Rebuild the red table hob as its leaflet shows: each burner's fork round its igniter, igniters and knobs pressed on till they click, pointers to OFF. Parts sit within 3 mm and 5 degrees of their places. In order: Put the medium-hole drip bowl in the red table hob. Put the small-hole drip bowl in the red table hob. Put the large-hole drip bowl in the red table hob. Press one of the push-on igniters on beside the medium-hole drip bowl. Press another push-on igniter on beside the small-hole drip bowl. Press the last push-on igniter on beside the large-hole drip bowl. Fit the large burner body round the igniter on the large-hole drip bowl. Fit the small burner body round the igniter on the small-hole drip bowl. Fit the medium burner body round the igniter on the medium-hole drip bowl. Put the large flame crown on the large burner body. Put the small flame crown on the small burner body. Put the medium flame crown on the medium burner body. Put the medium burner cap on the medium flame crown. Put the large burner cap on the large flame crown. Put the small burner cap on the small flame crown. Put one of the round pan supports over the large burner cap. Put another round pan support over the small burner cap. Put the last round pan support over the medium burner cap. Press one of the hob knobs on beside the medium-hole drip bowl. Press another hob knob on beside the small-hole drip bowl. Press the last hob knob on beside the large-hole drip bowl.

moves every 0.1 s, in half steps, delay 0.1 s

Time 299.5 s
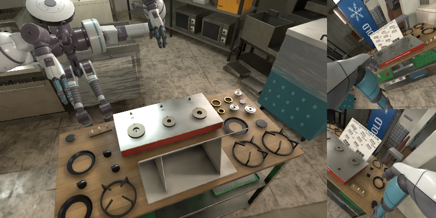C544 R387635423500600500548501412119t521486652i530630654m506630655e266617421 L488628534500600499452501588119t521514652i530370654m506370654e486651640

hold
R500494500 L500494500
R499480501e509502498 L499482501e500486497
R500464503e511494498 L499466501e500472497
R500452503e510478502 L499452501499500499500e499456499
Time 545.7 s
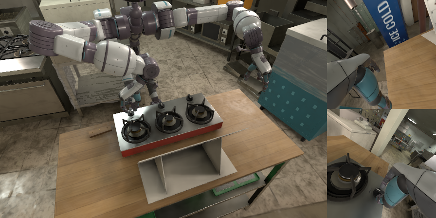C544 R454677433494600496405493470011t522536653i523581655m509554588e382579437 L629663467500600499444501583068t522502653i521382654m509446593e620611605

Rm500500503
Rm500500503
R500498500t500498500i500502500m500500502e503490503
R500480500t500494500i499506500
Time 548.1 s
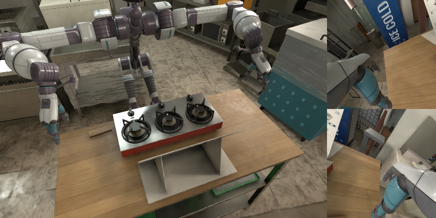C544 R385662384499600501506501400068t521497654i521618655m509554593e299611489 L628662467501600499444501583068t522502653i521382654m509446593e620611605

hold
R500502500499500499500
hold
hold
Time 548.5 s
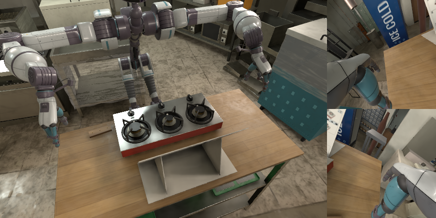C544 R384664383500600500507500400068t521497654i521618655m509554593e298611490 L629663467500600499444501583068t522502653i521382654m509446593e620611605

hold
hold
hold
hold
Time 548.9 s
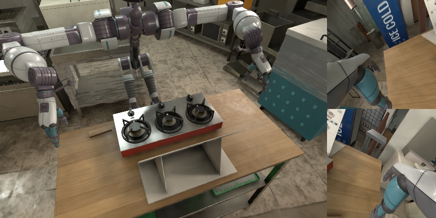C544 R384664383500600500507500400068t521497654i521618655m509554593e298611490 L629663467500600499444501583068t522502653i521382654m509446593e620611605

hold
hold
hold
hold
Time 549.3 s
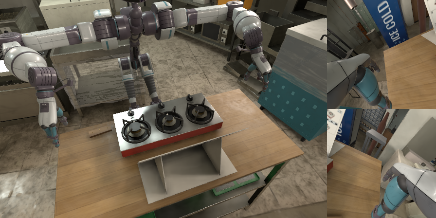C544 R384664383500600500507500400068t521497654i521618655m509554593e298611490 L629663467500600499444501583068t522502653i521382654m509446593e620611605

done
